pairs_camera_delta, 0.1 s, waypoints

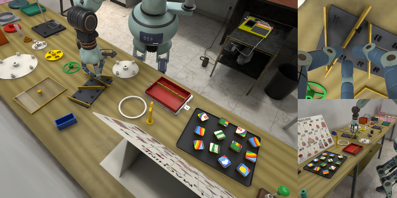R -235 -110 786, -4 63 77, -53 64 -55, 16, tips 0 -16 146, 14 8 147, -14 8 146. Base. Camera 609, 4 -63 -78

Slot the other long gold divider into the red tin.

position x=+0 y=+1 z=+2 rotation rx=+0.0 ry=-0.1 rz=+0.2 grip=-1 thumb thumb_x=+0 thumb_y=+1 thumb_z=+0 index index_x=-1 index_y=+0 index_z=-1 middle middle_x=+1 middle_y=+1 middle_z=+0
